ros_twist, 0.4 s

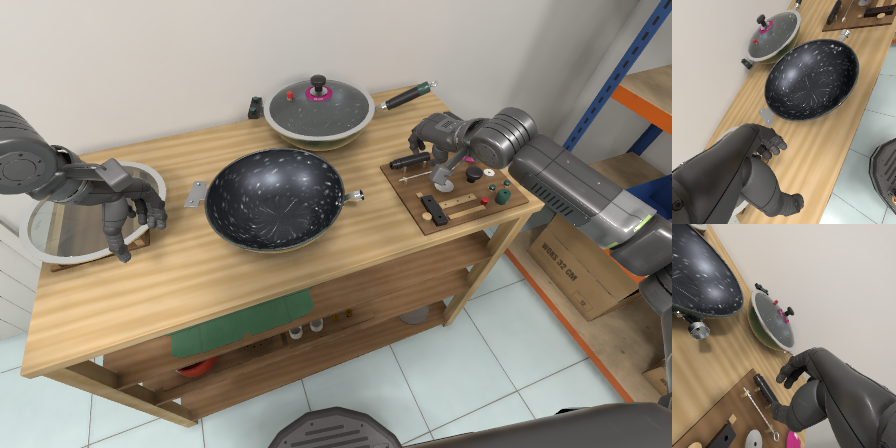R 580 -301 158, 36 -15 -92, 85 45 26, 26, tips 15 26 124, 24 67 125, 6 67 125, -10 40 66, -22 39 60. L 422 239 201, -25 9 -96, -91 33 26, 67, tips 15 -6 124, 21 -88 126, 4 -87 125, -12 -88 122, -27 -87 110. Base. Head -10 52. Camera 66 -13 631, 60 -11 -79, -17 -98 0

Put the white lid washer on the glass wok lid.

right_twist: {linear: {x: 0.035, y: -0.105, z: -0.028}, angular: {x: 0.19, y: 0.73, z: 0.36}}
right_gripper: {position: 0.026}
right_thumb: {thumb_x: 0.000, thumb_y: 0.000, thumb_z: 0.000}
right_index: {index_x: 0.000, index_y: 0.000, index_z: 0.000}
right_middle: {middle_x: 0.000, middle_y: 0.000, middle_z: 0.000}
right_ring: {ring_x: 0.000, ring_y: 0.000, ring_z: 0.000}
right_little: {little_x: 0.000, little_y: 0.000, little_z: 0.000}
left_twist: {linear: {x: 0.000, y: -0.001, z: 0.000}, angular: {x: 0.00, y: 0.00, z: 0.00}}
left_gripper: {position: 0.067}
left_thumb: {thumb_x: 0.000, thumb_y: 0.000, thumb_z: 0.000}
left_index: {index_x: 0.000, index_y: 0.000, index_z: 0.000}
left_middle: {middle_x: 0.000, middle_y: 0.000, middle_z: 0.000}
left_ring: {ring_x: 0.000, ring_y: 0.000, ring_z: 0.000}
left_little: {little_x: 0.000, little_y: 0.000, little_z: 0.000}
cmd_vel: {linear: {x: 0.000, y: 0.000}, angular: {z: 0.000}}
head: {pan: 0.00, tilt: 0.00}
